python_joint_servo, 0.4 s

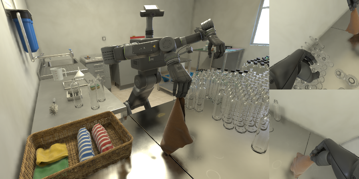R joints 96 52 -87 87 68 -75 57, 582 -308 335, -3 9 -100, 95 -30 -6, 0, tips 15 42 125, 22 52 126, 2 48 125, -13 47 121, -27 49 110. L joints 114 55 -89 117 84 -76 49, 441 181 423, 0 0 -100, -96 28 0, 31, tips 15 -24 124, 21 -70 125, 4 -70 125, -13 -71 122, -28 -73 109. Torso joints 367. Base. Camera 946 -805 604, -77 51 -38, 57 82 -4
right.servo_j([1.675, 0.900, -1.511, 1.525, 1.184, -1.310, 0.990])
right.gripper.move(0.000)
right.move_thumb(0.015, 0.042, 0.125)
right.move_index(0.022, 0.052, 0.126)
right.move_middle(0.002, 0.048, 0.125)
right.move_ring(-0.013, 0.047, 0.121)
right.move_little(-0.027, 0.049, 0.110)
left.servo_j([1.986, 0.967, -1.553, 2.045, 1.464, -1.334, 0.849])
left.gripper.move(0.031)
left.move_thumb(0.015, -0.024, 0.124)
left.move_index(0.021, -0.070, 0.125)
left.move_middle(0.004, -0.070, 0.125)
left.move_ring(-0.013, -0.071, 0.122)
left.move_little(-0.028, -0.073, 0.109)
torso.move(0.367)
base.move(0.000, 0.000, 0.000)

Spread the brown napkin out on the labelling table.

right.servo_j([1.799, 0.886, -1.471, 1.558, 1.308, -1.441, 0.952])
right.move_thumb(0.019, 0.073, 0.109)
right.move_index(0.019, 0.032, 0.117)
right.move_middle(0.004, 0.041, 0.121)
right.move_little(-0.027, 0.050, 0.110)
left.servo_j([1.987, 0.966, -1.553, 2.044, 1.465, -1.335, 0.848])
left.move_index(0.021, -0.069, 0.125)
left.move_little(-0.028, -0.074, 0.109)
